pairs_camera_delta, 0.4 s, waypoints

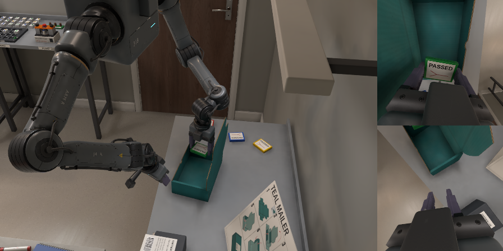R -96 193 1292, 26 49 83, 79 40 -48, 32. L 53 96 1511, -1 76 64, -87 -32 37, 73. Base. Camera 1169, 0 -77 -64

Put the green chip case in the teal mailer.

R: position x=+0 y=+0 z=+0 rotation rx=+0.1 ry=+0.0 rz=+0.1 | L: position x=-29 y=+69 z=-66 rotation rx=+0.2 ry=-7.3 rz=-6.0 grip=-2 | base forward=+0 left=+0 turn_left=+0.0
